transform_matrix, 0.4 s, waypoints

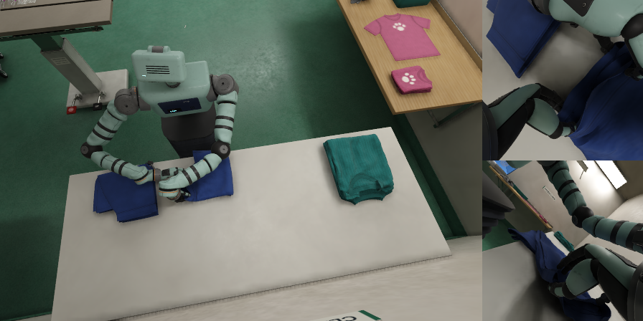R 405 -62 33, -1 52 -85, 3 85 52, 27, tips 13 19 104, 17 59 106, 3 59 105. L 531 -53 32, -1 61 -79, -10 79 61, 26, tips 13 -20 104, 17 -58 105, 3 -59 105. Base. Camera 828 179 1147, -37 6 -93, 17 99 0
right matrix: -1.000 0.030 -0.005 0.405 0.023 0.853 0.521 -0.062 0.020 0.520 -0.854 0.033; gripper: 0.027; thumb: 0.013 0.019 0.104; index: 0.017 0.059 0.106; middle: 0.003 0.059 0.105
left matrix: -0.995 -0.097 -0.006 0.531 -0.081 0.790 0.608 -0.053 -0.054 0.605 -0.794 0.032; gripper: 0.026; thumb: 0.013 -0.020 0.104; index: 0.017 -0.058 0.105; middle: 0.003 -0.059 0.105
base: 0.000 0.000 0.000

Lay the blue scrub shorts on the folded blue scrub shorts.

right matrix: -1.000 0.030 -0.003 0.404 0.026 0.907 0.421 -0.087 0.015 0.421 -0.907 0.052; gripper: 0.026; thumb: 0.013 0.020 0.104
left matrix: -0.995 -0.098 -0.005 0.530 -0.088 0.865 0.494 -0.078 -0.044 0.492 -0.870 0.052; gripper: 0.024; index: 0.017 -0.059 0.105; middle: 0.003 -0.058 0.105
